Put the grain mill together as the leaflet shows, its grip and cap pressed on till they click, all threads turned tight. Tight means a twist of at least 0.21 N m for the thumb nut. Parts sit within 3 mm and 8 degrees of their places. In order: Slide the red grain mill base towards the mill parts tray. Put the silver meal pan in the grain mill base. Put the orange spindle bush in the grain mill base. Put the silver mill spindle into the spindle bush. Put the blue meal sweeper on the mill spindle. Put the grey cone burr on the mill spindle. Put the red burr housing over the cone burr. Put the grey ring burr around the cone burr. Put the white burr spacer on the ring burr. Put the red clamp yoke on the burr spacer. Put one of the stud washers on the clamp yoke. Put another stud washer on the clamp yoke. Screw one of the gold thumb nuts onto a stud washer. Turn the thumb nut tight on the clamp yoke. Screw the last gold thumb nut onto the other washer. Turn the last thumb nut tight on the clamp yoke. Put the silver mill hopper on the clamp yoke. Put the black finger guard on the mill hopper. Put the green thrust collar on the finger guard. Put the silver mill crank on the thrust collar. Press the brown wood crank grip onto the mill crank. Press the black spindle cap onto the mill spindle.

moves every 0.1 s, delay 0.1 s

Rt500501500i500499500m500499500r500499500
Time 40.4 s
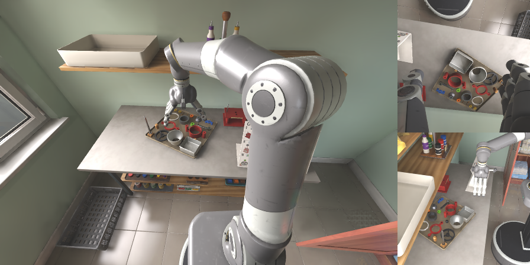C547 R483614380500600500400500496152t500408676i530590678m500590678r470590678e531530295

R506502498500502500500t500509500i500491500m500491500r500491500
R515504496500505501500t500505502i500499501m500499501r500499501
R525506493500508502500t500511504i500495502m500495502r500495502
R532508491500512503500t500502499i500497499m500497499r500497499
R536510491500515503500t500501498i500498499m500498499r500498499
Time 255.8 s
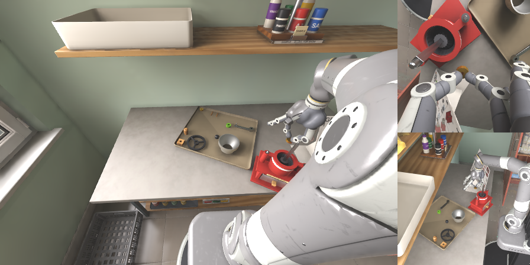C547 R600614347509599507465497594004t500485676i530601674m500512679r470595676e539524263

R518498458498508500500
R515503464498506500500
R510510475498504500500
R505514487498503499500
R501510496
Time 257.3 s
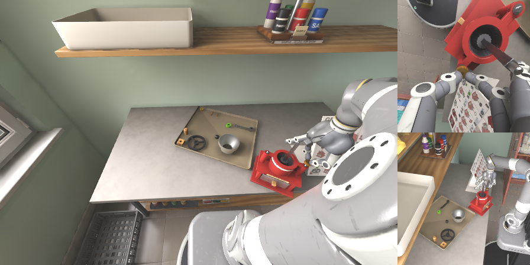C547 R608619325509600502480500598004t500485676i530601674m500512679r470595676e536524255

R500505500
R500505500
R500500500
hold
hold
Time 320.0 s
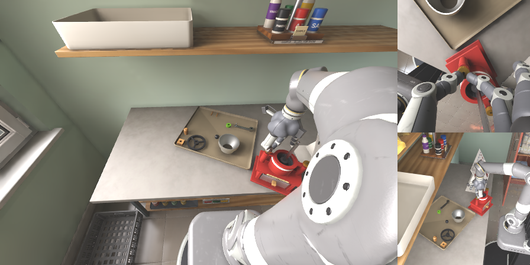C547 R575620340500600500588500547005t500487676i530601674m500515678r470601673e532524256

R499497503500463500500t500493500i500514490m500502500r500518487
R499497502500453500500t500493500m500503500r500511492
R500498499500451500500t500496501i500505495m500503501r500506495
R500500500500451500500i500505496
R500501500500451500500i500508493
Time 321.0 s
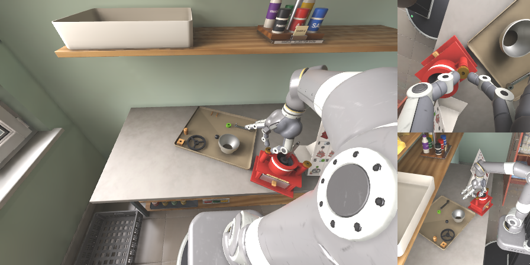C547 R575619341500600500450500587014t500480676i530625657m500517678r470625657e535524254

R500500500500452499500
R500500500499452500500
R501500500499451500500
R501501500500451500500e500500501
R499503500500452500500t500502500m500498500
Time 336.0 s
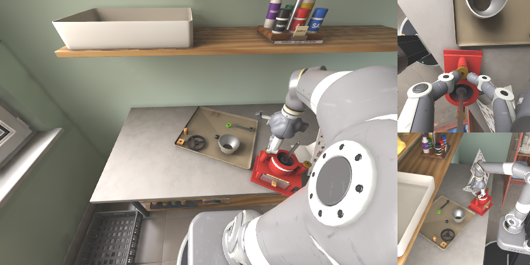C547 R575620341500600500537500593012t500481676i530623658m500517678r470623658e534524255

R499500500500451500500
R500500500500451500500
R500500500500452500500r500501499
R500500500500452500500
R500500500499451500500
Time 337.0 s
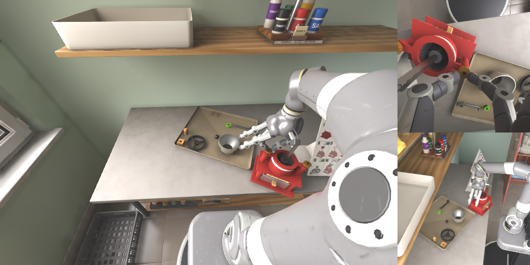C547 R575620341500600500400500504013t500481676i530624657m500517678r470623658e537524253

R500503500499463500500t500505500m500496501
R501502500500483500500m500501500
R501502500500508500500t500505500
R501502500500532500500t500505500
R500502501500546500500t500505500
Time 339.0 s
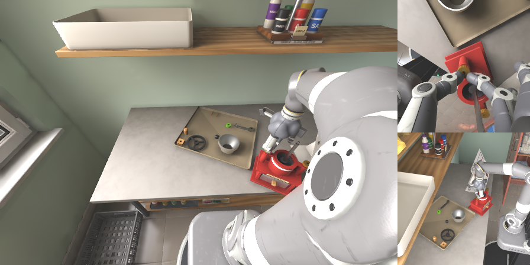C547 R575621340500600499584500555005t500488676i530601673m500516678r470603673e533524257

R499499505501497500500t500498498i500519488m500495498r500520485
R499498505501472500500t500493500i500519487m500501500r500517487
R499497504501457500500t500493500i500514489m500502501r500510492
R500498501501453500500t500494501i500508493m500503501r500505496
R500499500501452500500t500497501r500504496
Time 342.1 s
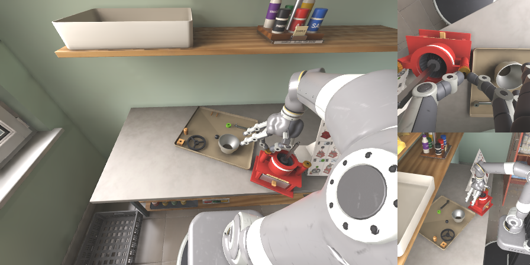C547 R575621341501600501413500550004t500489675i530611668m500516678r470612667e536524254

R500502501500550500500i500492505r500493504
R500502501501550501500i500492505r500493504
R500502501501550501500
R499502501501551500500
R499502502501551500500r500497501
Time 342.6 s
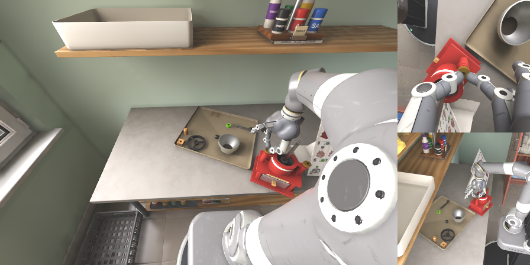C547 R575621341500600500490500599004t500488675i530600675m500515678r470601674e535524255

R499502502501550500500
R499502502501550500500r500497501
R499502503501550500500r500496501e494500503
R499502503501546500500i500501499m500470483r500498501
R499501503501528500500t500514493i500508495m500478489r500507496
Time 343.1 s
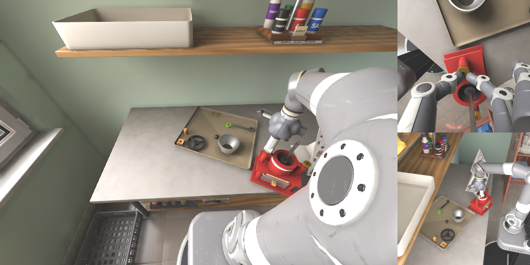C547 R575621341501600499575500566004t500487675i530598675m500515678r470596675e533524256

R499499504502504500500t500502498i500519488m500492497r500517491
R500498504502479500500t500494500i500521486m500501500r500525484
R499497504501461500500t500493500i500518486m500503500r500517489
R500498501500454500500t500494501i500511491m500504501r500514489
R500499500500452500500m500503501
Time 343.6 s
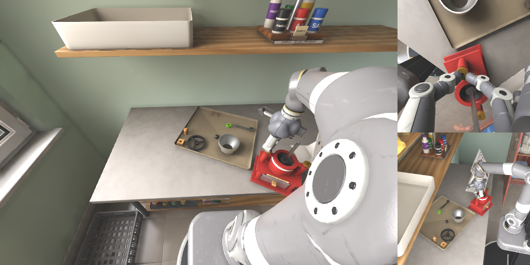C547 R575620341500600500570500572008t500483675i530619662m500515677r470617663e533524256

R500500500500451500500t500499500m500501500
R500500500500451500500
R500500500500451500500
R500500500500451500500
R500500500500451499500
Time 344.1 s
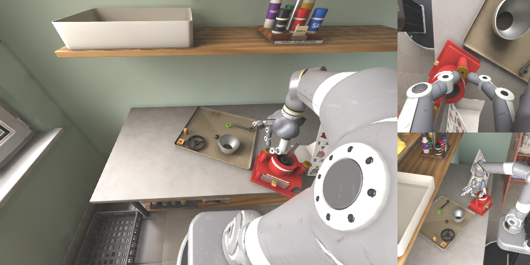C547 R575620341500600500482500598013t500481676i530625657m500517678r470624657e535524255

R500500500500451499500
R500500500499451500500
R500500500499451500500
R500500500500451500500
R500500499500451500500
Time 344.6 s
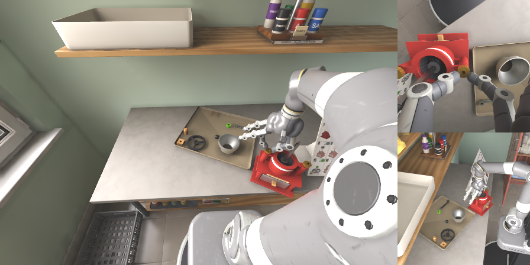C547 R575620341500600500409500542013t500481676i530625657m500517678r470624657e536524254

R500502499500452500500
R500504500500454500500t500503500m500497500
R500503501500470500500t500504500m500499500
R501502501500492499500t500504500m500501500
R501502500500518499500t500504500
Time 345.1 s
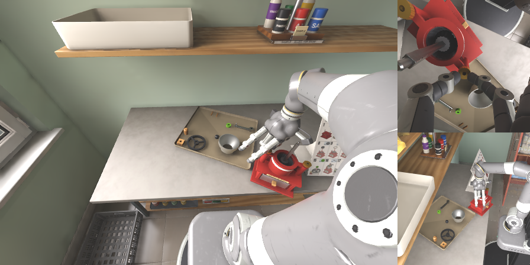C547 R575621341500600500408500462012t500482676i530625657m500517678r470624657e538524254

R501502500500539500500t500504500
R501502500500549500500t500504500
R500502500500551500500t500504500
R500502500500550500500t500505500
R499502500500550500500t500502499m500497499
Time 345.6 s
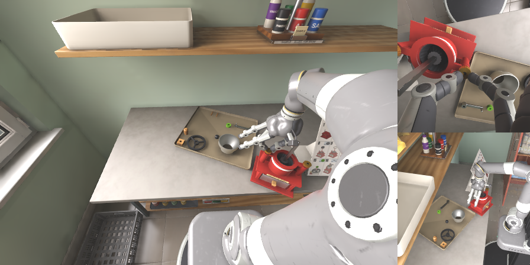C547 R575621341501600500404501527008t500487676i530625657m500518678r470624657e537524254

R499502500500551501500t500509496i500497503m500483494r500496504
R498502500501551501500t500517491i500493506m500472487r500493506
R498502500501550500500t500521489i500492507m500468484r500493506
R498502500500550501500i500492506r500492506
R498502501500550501500i500492506r500492506
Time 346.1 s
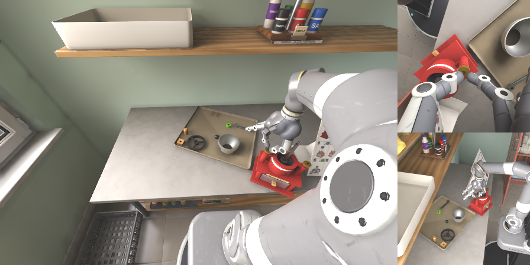C547 R575621341501600500466500594005t500488676i530620661m500516677r470619662e535524255

R497502502501550501500i500492506m500469483r500492506
R497502502501550500500i500492505r500492505
R497502503501551500500i500492505r500492505
R497502503501551500500r500492505
R497502504502549500500i500494503r500492504e494500502
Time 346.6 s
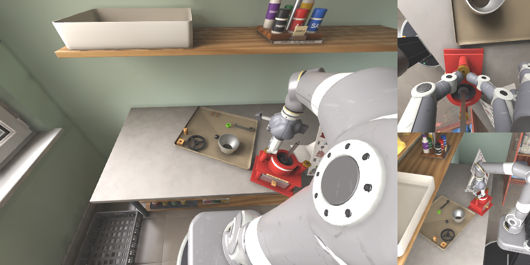C547 R575621341501600499557500582005t500487676i530607670m500515677r470607670e534524256

R498501505502533500500t500518491i500499500m500474487r500499500
R498500505502511500500t500506496i500511493m500487495r500512492
R499499506501486500500t500496500i500516489m500499500r500519487
R499498506501465500500t500494500i500516489m500502501r500516489
R499497503501455500500t500494500i500512490r500512491
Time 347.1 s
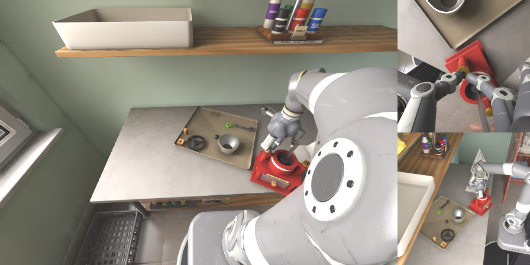C547 R575621341500600499583500555005t500486676i530613667m500514677r470612667e533524256

R500498500501452500500r500507494
R500499500500451500500t500498500r500505496
R500500500500451500500i500504496
R500500500500451500500i500503497
R500500500500451500500
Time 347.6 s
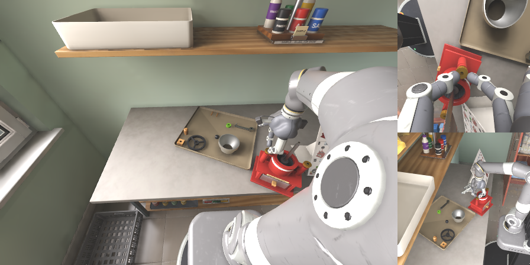C547 R575620341500600500507500600013t500480676i530621660m500517678r470625657e534524255

R500500500499452500500
R500500500499452499500i500503497
R500500500500451499500
R500500499500451500500i500503497
R500500500500451500500i500503497
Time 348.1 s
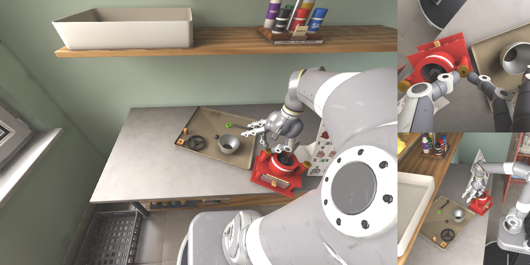C547 R575620341501600500423500563013t500480676i530619662m500517678r470625657e536524254

R500501500500451500500i500503497
R500502500499451500500i500503497
R500503500499451500500i500507494m500499500
R500503500500464500500t500504500i500508493
R501502500500485500500
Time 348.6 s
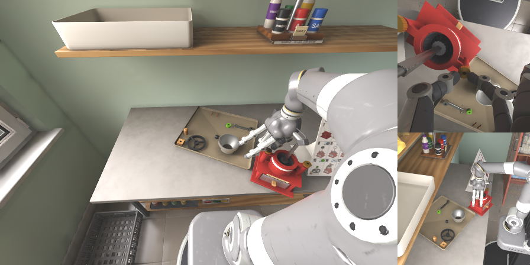C547 R575621341500600500404500473013t500481676i530617664m500517678r470625657e538524254

Rt500504500
R501503500t500504500
Rt500504500
Rt500504500m500499500
Rt500505500
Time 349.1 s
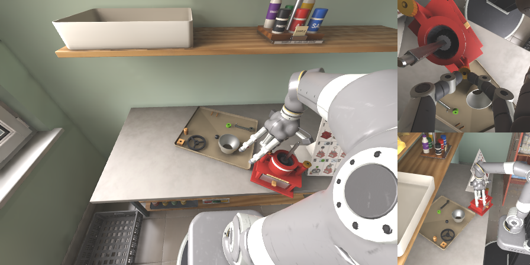C547 R575621341500600500408500460008t500486676i530622660m500517678r470625657e538524254

R501502500500514499500
R501502500500534500500t500507497i500501499m500486495r500497503
R501503500500546500500t500515492i500498502m500473488r500493506
R501503500500550500500t500520489i500494505m500464482r500493506
R500502501500550500500i500492506r500492506
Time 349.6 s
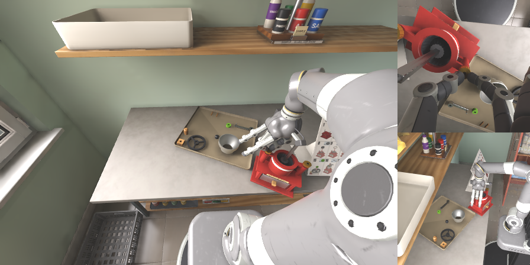C547 R575621341500600500400500502004t500489675i530621661m500517678r470623659e537524254

R500502501500550500500i500491507m500465482r500492506
R500503501501550500500i500493505r500492506
R500503501501549500500i500493505r500492505
R500503501500549500500i500496502r500492505
R500503501500550500500i500497502r500492505
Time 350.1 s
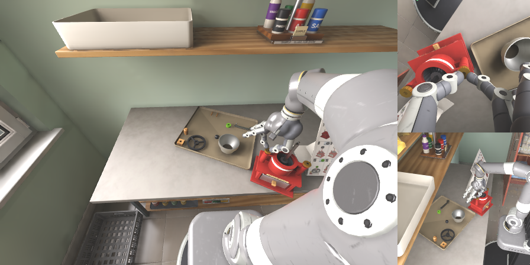C547 R575621341500600500443500582004t500488676i530610669m500515678r470611668e536524255

R500503502501550500500i500498501r500492505
R499503502501549500500i500495503r500492504
R499503502501549500500i500497502r500495502
R499503502501550500500i500497502r500497501
R499503502501550500500i500498501r500496502
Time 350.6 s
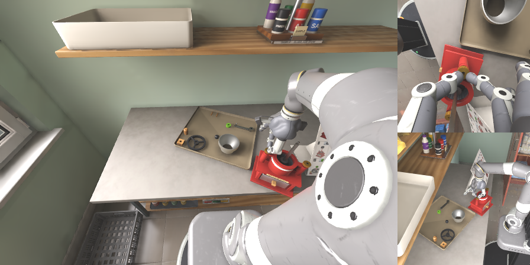C547 R575621341501600499532500595004t500487676i530604672m500514678r470599675e535524256

R499503503501546500500i500499500e494500502
R499503503502536500500
R499503504502524500500i500499500
R499503504501512500500i500496502
hold
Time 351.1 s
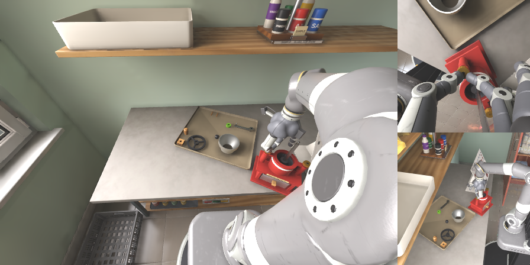C547 R575621341500600500587500549004t500487676i530602673m500515678r470595677e533524257

Ri500496502
hold
R499502504i500499500m500468483r500501499
R499501504t500514493i500508495m500478489r500510495
R499500504501495500500t500501498i500520488m500493497r500523486
R500498505501476500500t500494500i500523485m500502500r500522486
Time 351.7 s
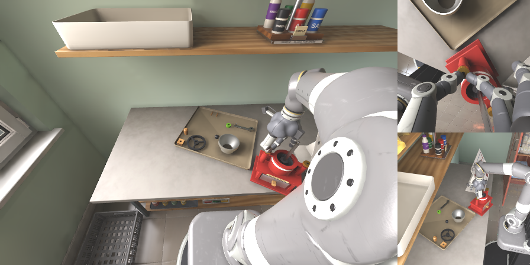C547 R575621340500600499588500547004t500487676i530601673m500515678r470600674e533524256

R499497504501460500500t500493500i500517488m500503500r500519486
R499498502501454500500t500494500r500512491
R500499500501452500500t500497500i500505496
R500500500500452500500t500499500i500504496
R500500500500453499500
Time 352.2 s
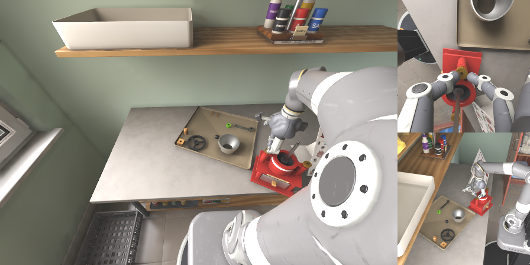C547 R575620341500600500528499596014t500480676i530622659m500517678r470625657e534524255

R500500500500453500500
R500500499499453500500
R500501500499452500500
R500503500500451500500
R500504500500459500500t500505500m500495500
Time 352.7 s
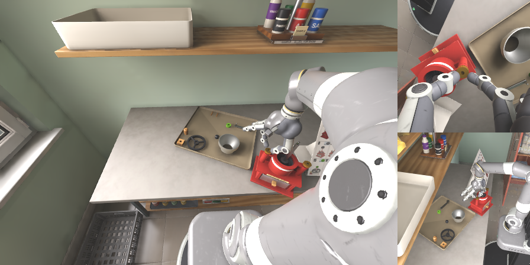C547 R575621341500600500440500580014t500480676i530624657m500517678r470625657e535524255

R500503500500478499500
R501502500t500505500m500495500
Rt500505500m500494500
Rt500505500m500493499
Rt500505500
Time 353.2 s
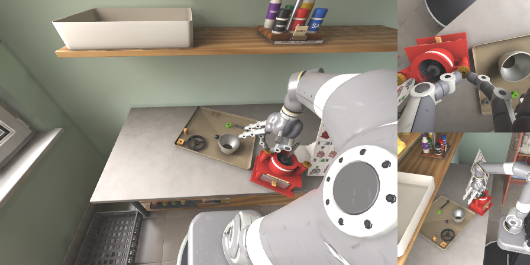C547 R575621341501600501419500559008t500485676i530624657m500516679r470625657e536524254

Rt500506500m500491499
R501503499500508500500t500506497i500499501m500487495r500499501
R501503500500527500500t500514493i500494505m500474488r500496504
R501504500500543501500t500522488i500493506m500464479r500492507
R501503499500548501500i500492506m500464479r500491507
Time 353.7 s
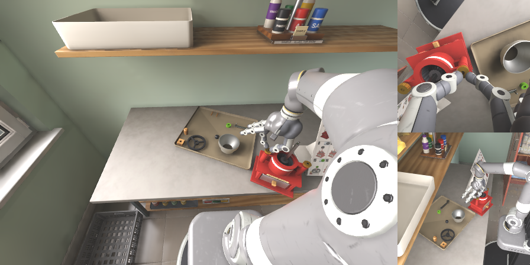C547 R575621342501600501438500578004t500486677i530622659m500513679r470623659e536524255

R500503499500549500500t500523488i500492506r500492507
R499503500500549500500i500492506r500492506
R499503500500549500500i500492505r500492505
R498503501500549501500i500492505r500492505
R498503501500549501500i500492505r500493504
